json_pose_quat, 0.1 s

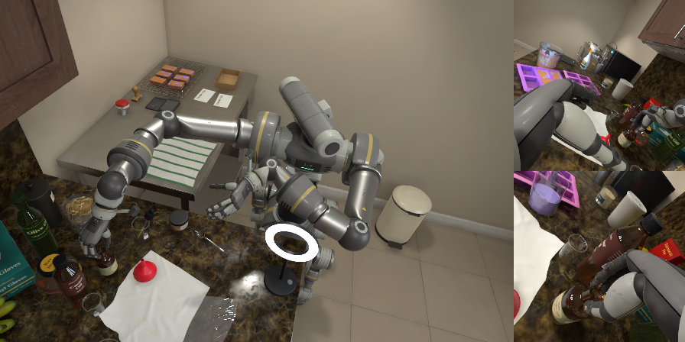R 720 -519 113, 0 0 -100, 96 -26 0, 17, tips 13 23 105, 18 53 106, 3 52 105, -11 47 102, -23 49 92. L 540 -255 240, 26 -92 -30, -97 -26 -3, 81, tips 13 11 103, 18 -89 104, 3 -89 106, -11 -90 102, -24 -88 86. Camera 1154 -46 969, -72 -11 -68, -23 97 10
{"right": {"position": [0.720, -0.519, 0.113], "rotation": [0.000, -0.794, -0.607, -0.001], "gripper": 0.017, "thumb": [0.013, 0.023, 0.105], "index": [0.018, 0.053, 0.106], "middle": [0.003, 0.052, 0.105], "ring": [-0.011, 0.047, 0.102], "little": [-0.023, 0.049, 0.092]}, "left": {"position": [0.540, -0.255, 0.240], "rotation": [0.350, 0.635, -0.497, 0.476], "gripper": 0.081, "thumb": [0.013, 0.011, 0.103], "index": [0.018, -0.089, 0.104], "middle": [0.003, -0.089, 0.106], "ring": [-0.011, -0.090, 0.102], "little": [-0.024, -0.088, 0.086]}}

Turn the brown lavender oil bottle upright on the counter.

{"right": {"position": [0.721, -0.519, 0.113], "gripper": 0.002, "thumb": [0.013, 0.032, 0.102], "index": [0.017, 0.047, 0.104], "middle": [0.003, 0.048, 0.104], "little": [-0.023, 0.048, 0.092]}, "left": {"thumb": [0.013, 0.010, 0.103], "index": [0.018, -0.089, 0.105]}}
